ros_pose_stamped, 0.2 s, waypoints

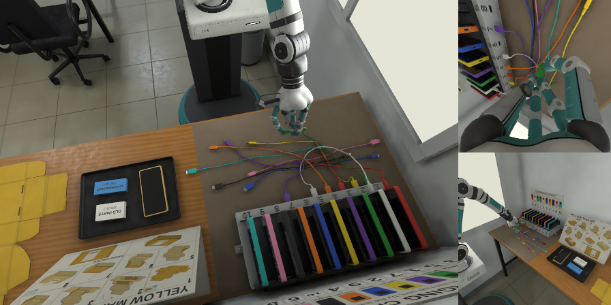R 623 159 949, 50 9 -86, -56 79 -24, 0, tips 0 -6 150, 36 -12 146, 7 3 150, -3 8 151, -9 0 151. Base. Camera 929 -98 1599, -38 6 -92, 20 98 -2
pose: {position: {x: 0.6233, y: 0.1586, z: 0.9494}, orientation: {x: -0.319, y: 0.910, z: -0.042, w: 0.262}}
gripper: {position: 0.0000}
thumb: {thumb_x: 0.0000, thumb_y: -0.0057, thumb_z: 0.1499}
index: {index_x: 0.0365, index_y: -0.0121, index_z: 0.1462}
middle: {middle_x: 0.0066, middle_y: 0.0030, middle_z: 0.1500}
ring: {ring_x: -0.0028, ring_y: 0.0085, ring_z: 0.1511}
little: {little_x: -0.0090, little_y: -0.0002, little_z: 0.1512}
base: {forward: 0.0000, left: 0.0000, turn_left: 0.000}

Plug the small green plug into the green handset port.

pose: {position: {x: 0.6378, y: 0.1730, z: 0.9508}, orientation: {x: -0.377, y: 0.873, z: -0.048, w: 0.305}}
gripper: {position: 0.0063}
thumb: {thumb_x: 0.0000, thumb_y: 0.0103, thumb_z: 0.1417}
index: {index_x: 0.0262, index_y: -0.0087, index_z: 0.1421}
middle: {middle_x: -0.0069, middle_y: -0.0089, middle_z: 0.1405}
ring: {ring_x: 0.0068, ring_y: -0.0097, ring_z: 0.1410}
little: {little_x: 0.0112, little_y: 0.0032, little_z: 0.1402}
